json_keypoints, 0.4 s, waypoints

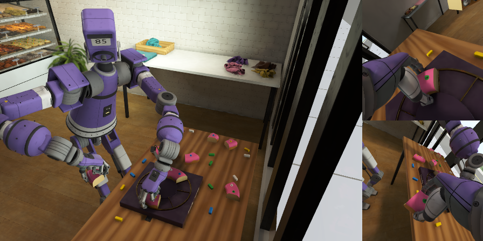R 330 -299 126, -1 0 -100, 27 96 0, 51, tips 16 14 124, 23 79 126, 6 79 126, -10 43 56. L 533 -190 48, 0 0 -100, -6 100 0, 70, tips 15 -3 124, 24 -88 125, 6 -89 125, -10 -41 63. Base. Camera 1050 -700 855, -51 69 -51, 79 61 3
{"right": {"points": [331.0, -299.3, 246.4, 320.6, -333.2, 126.5, 340.0, -265.4, 126.4], "thumb": [15.8, 13.6, 124.3], "index": [23.4, 79.1, 125.6], "middle": [5.8, 79.1, 125.5], "ring": [-10.1, 43.5, 55.9]}, "left": {"points": [533.4, -190.5, 167.8, 530.6, -145.4, 47.8, 535.7, -235.5, 47.7], "thumb": [14.7, -3.2, 124.4], "index": [24.1, -88.2, 125.3], "middle": [6.0, -88.8, 125.3], "ring": [-9.9, -41.1, 62.8]}, "base": [0.0, 0.0, 0.000]}

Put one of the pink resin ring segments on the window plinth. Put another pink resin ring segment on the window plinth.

{"right": {"points": [334.7, -289.3, 258.1, 330.3, -317.0, 138.1, 337.8, -261.9, 138.0], "thumb": [18.1, 43.4, 117.4], "index": [22.5, 63.5, 123.2], "middle": [5.5, 64.2, 122.1]}, "left": {"points": [531.5, -177.4, 198.5, 527.5, -133.2, 78.5, 535.1, -221.4, 78.5], "thumb": [14.7, -4.8, 124.4], "index": [24.1, -88.5, 125.3], "middle": [5.9, -89.2, 125.2], "ring": [-9.9, -40.3, 65.7]}}
